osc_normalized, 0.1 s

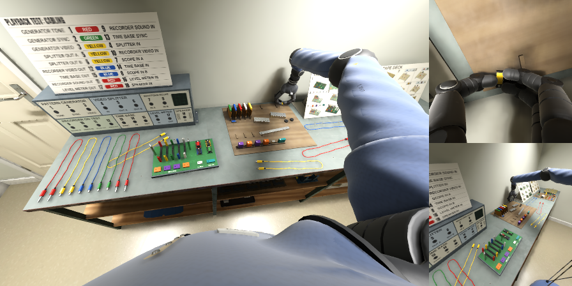R 992 -648 17, 7 -1 -100, 35 94 2, 7, tips 0 -17 159, 15 13 160, -15 12 160. Base. Head -7 52. Camera 133 -17 711, 61 -7 -79, -12 -99 0

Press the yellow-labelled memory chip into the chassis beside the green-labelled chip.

[0.000, 0.000, 0.000, 0.000, 0.000, 0.000, 1.00, 0.000, 0.000, 0.000, 0.000, 0.000, 0.000, 0.000, -0.010, -0.004, 0.000, 0.000, 0.000, 0.000, 0.000]
